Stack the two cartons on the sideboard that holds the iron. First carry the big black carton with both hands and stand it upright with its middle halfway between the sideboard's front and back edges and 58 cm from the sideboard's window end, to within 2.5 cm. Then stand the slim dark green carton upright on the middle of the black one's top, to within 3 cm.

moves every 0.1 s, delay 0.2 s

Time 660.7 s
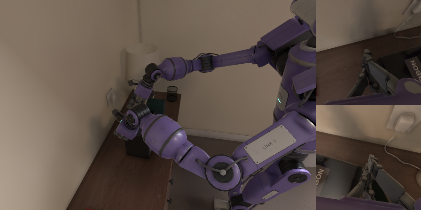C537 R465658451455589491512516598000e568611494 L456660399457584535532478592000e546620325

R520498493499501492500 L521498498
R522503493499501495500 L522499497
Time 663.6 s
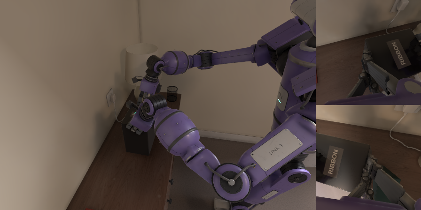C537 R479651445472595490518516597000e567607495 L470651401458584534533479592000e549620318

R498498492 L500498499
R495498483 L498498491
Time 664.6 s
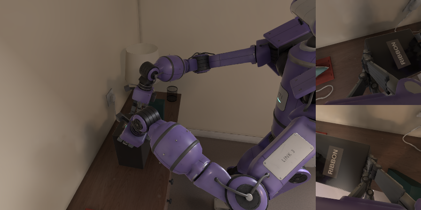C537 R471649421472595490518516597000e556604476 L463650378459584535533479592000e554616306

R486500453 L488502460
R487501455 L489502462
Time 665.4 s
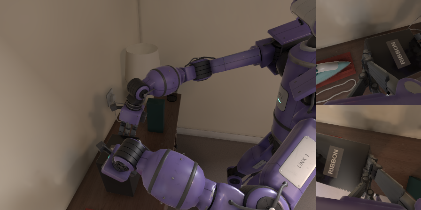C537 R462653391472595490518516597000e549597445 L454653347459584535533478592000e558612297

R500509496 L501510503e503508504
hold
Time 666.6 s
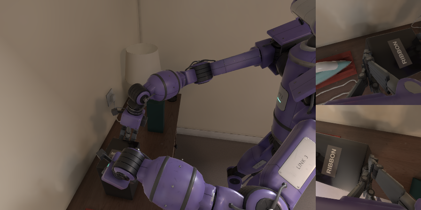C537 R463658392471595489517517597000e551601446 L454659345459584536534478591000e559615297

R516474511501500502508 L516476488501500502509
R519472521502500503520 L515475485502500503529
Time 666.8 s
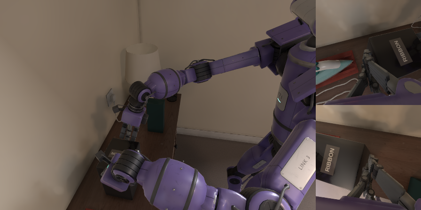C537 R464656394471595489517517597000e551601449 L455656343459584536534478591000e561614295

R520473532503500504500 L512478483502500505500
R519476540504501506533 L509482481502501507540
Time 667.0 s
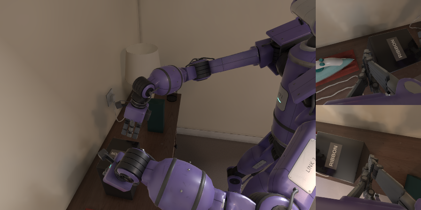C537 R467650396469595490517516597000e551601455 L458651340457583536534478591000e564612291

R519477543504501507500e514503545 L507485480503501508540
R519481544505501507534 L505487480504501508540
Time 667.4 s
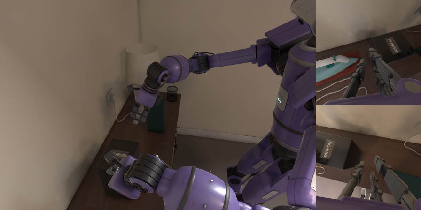C537 R476639412460592495517513598034e556602475 L463643332450577539537478590028e573610282

R520493547506501507500 L502493480504500509533
R520497548506501508518 L501495480503501509532
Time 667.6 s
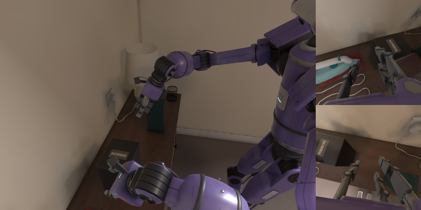C537 R480635421455589499517510598051e560602485 L463640327445573541539478590060e577610279

R520501547505501508500 L500497481503501509500e516512497
R519504544505501507513 L499499482503500508522e514514499
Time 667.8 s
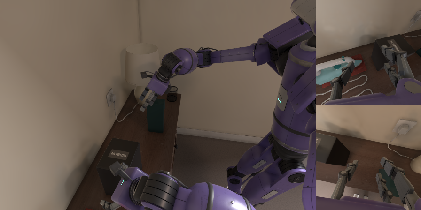C537 R484634432449586503517507598065e565603494 L464639323440568543540478589092e582611277

R516505540505500506500 L499501483503500507500
R512504531504500505505 L498499486502500506511
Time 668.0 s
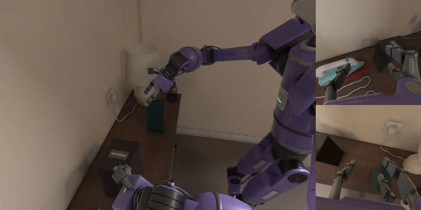C537 R489633442444582506517504598077e572603504 L464638319436562546543479588110e585613276

R509502522502501504500 L499500491502500505500
R506502513501501502500 L499500495
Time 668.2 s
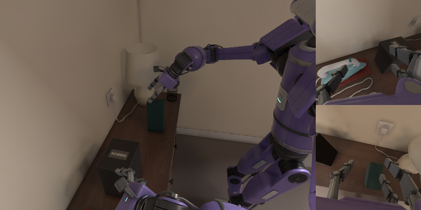C537 R492635451439579509517502599086e579604511 L464638315433558547544480587123e588616276

R502501506
L499500499
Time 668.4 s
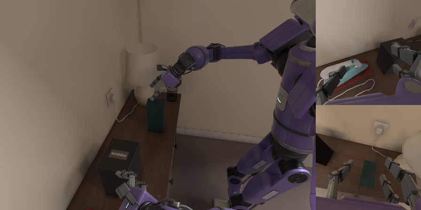C537 R494635456437577511518501598089e584604515 L464637313431554548545480587128e589617277

hold
hold
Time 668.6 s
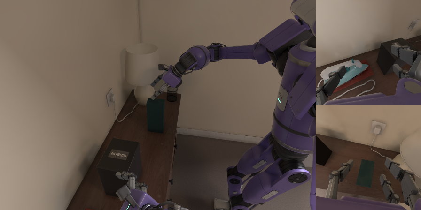C537 R495635458436576511518500598089e585604516 L464637312431554548545480587128e589617277

R500509500
R500520500
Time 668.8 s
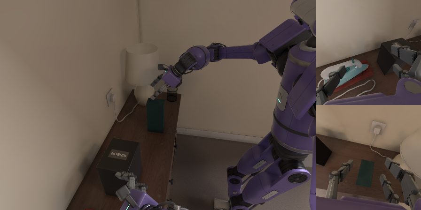C537 R495635458437576511518500598089e585604516 L463638312431554548545480587128e589617277

R500529500
R500532500
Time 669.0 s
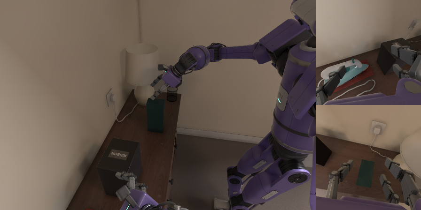C537 R495637458437576512518500598089e585605516 L464638312431554548545480587128e589617277

R501534499
R501534500
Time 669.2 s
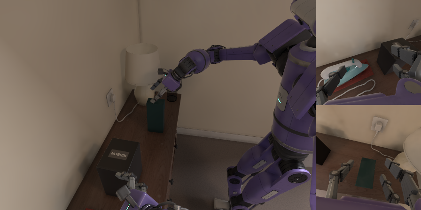C537 R495643458437577512518500598089e586608515 L464638312431554548545480587128e589617277

R501534500
R500533500
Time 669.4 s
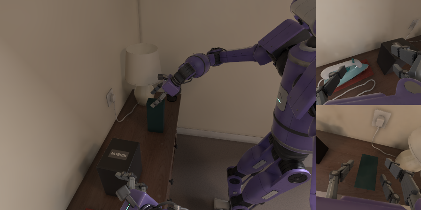C537 R495650457437577511518500598089e588612515 L463638312431554548545480587128e589617277

R500527500
R500519499
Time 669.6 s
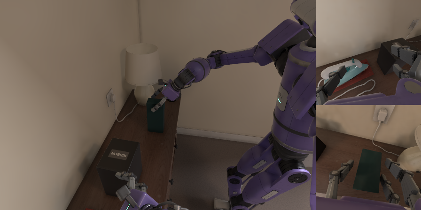C537 R495658458437577512518500598089e590615514 L464638312431554548545480587128e589617277

R501510500
hold
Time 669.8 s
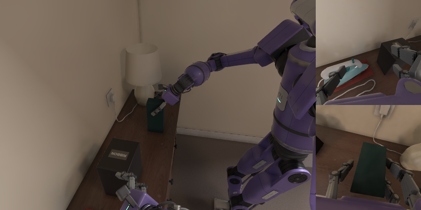C537 R495664457437577511518500598089e591618513 L463638312431554548545480587128e589617277

hold
hold
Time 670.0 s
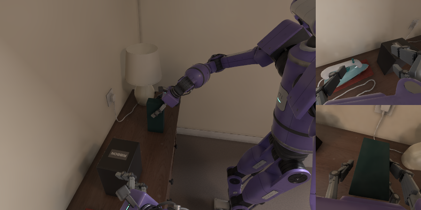C537 R495667457437577512518500598089e591620512 L463638312431554548545480587128e589617277

R499500500500500500462
hold
hold
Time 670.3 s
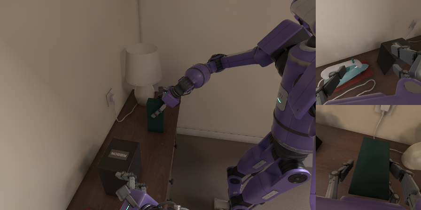C537 R495667457437577512518500598089e591620512 L464638312431554548545480587128e589617277

hold
hold
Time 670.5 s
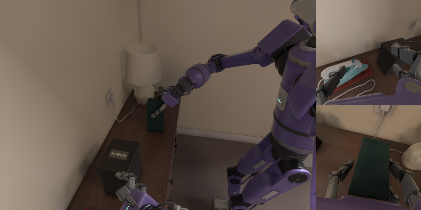C537 R495667458437576512518500598089e591620512 L463638312431554548545480587128e589617277

hold
hold
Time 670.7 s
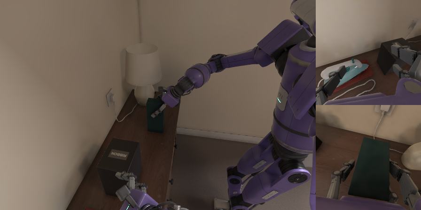C537 R495667458437576512518500598075e591620512 L464638312431554548545480587128e589617277

hold
R500498500
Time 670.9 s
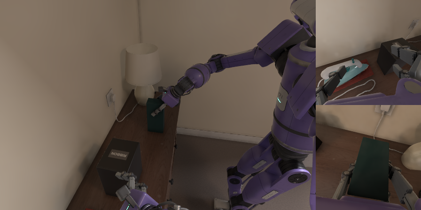C537 R495667458437576512518500598054e591620512 L464638312431554548545480587128e589617277

R500490500
R500480499e495488503
R498470495
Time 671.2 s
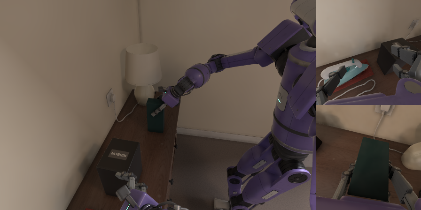C537 R495667457437577512518500598054e591620512 L463638312431554548545480587128e589617277

R496464490
R492463480
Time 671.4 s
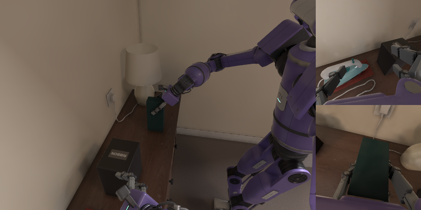C537 R495663457437576511518500598054e590617513 L463638312431554548545480587128e589617277

R488463472
R485464467
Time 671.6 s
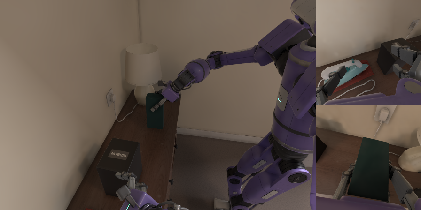C537 R494655455437576511518500598054e587614513 L464638312431554548545480587128e589617277

R484465464
R484465463
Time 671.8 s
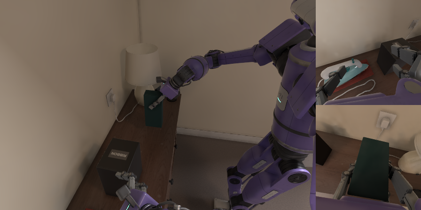C537 R492647449437577511518500598054e581612509 L464638312431554548545480587128e589617277

R485465463
R485465464500501501500
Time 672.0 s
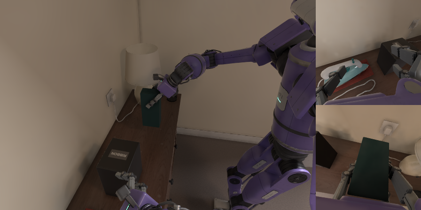C537 R488639442437577512518500598054e574609502 L463638312431554548545480587128e589617277

R485466464e470471469
R484466463e472463471
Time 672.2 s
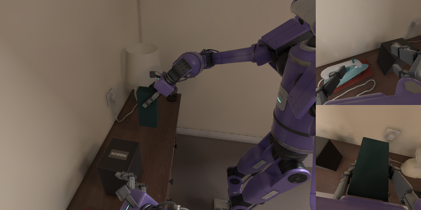C537 R485631433437577512518500598054e567606495 L463638312431554548545480587128e589617277

R485465465e476467468
R487468468
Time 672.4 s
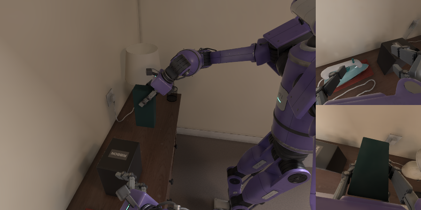C537 R482624425437576512519500598054e560600488 L463638312431554548545480587128e589617277

R489474472e485475473
R491481479e489473482
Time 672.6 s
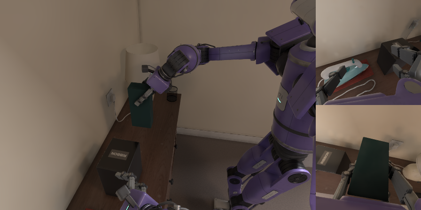C537 R478616417437577513519500598054e555592481 L463638312431554548545480587128e589617277

R494485486e493480488
R497492494
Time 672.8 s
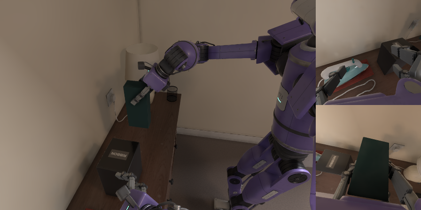C537 R476611411437577513519500598054e552587475 L463638312431554548545480587128e589617277

hold
hold
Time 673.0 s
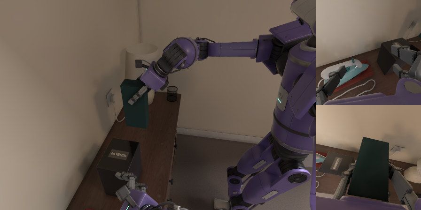C537 R474607408437576513519500598054e550582472 L463638312431554548545480587128e589617277

R500500500500501500500
hold
